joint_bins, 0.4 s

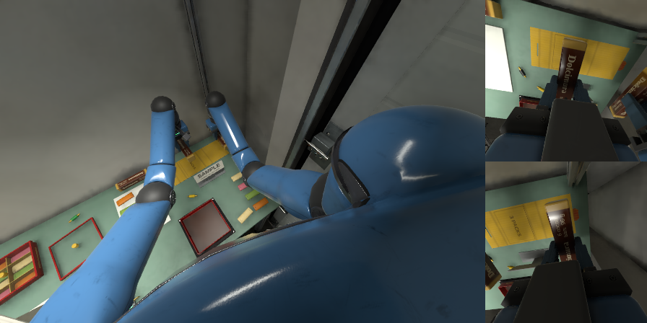R joints -1 33 84 0 -109 -7, 638 -210 161, 14 0 -99, 13 -99 2, 34. L joints -24 49 59 0 -108 31, 641 -28 182, 0 0 -100, 13 -99 0, 34. Torso joints 739. Base. Camera 90 -34 801, 46 -26 -85, -50 -87 0

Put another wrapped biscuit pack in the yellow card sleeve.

128 128 131 128 125 128 62 128 128 131 128 126 128 62 105 128 128 128
